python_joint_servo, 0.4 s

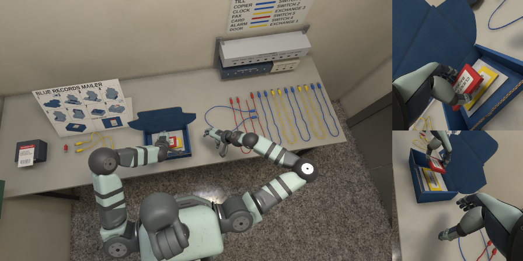R joints 130 72 47 128 38 0 -66, 431 -210 991, -5 18 -98, 84 55 5, 75, tips 13 -5 104, 18 83 106, 4 82 105, -11 83 102. L joints 129 1 49 116 47 16 13, 471 12 971, 0 0 -100, -99 11 0, 50, tips 13 -12 104, 17 -75 107, 3 -74 106, -10 -71 102. Torso joints 763. Base. Camera 96 -68 2084, 35 -7 -94, -19 -98 0
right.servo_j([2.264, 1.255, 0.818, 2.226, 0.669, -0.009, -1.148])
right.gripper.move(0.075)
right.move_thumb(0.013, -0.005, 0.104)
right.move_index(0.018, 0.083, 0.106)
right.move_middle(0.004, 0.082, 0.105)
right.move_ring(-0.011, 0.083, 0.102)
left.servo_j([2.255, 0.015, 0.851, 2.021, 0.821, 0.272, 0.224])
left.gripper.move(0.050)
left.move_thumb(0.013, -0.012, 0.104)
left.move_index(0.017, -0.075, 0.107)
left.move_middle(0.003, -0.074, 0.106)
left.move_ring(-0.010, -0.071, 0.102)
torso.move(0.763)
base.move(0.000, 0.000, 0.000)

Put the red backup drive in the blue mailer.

right.servo_j([2.262, 1.255, 0.817, 2.224, 0.667, -0.009, -1.150])
right.move_middle(0.004, 0.083, 0.105)
right.move_ring(-0.010, 0.083, 0.102)
left.servo_j([2.175, -0.078, 0.819, 1.935, 0.869, 0.301, 0.203])
left.gripper.move(0.035)
left.move_thumb(0.012, -0.030, 0.101)
left.move_index(0.017, -0.071, 0.108)
left.move_middle(0.004, -0.059, 0.103)
left.move_ring(-0.010, -0.070, 0.102)
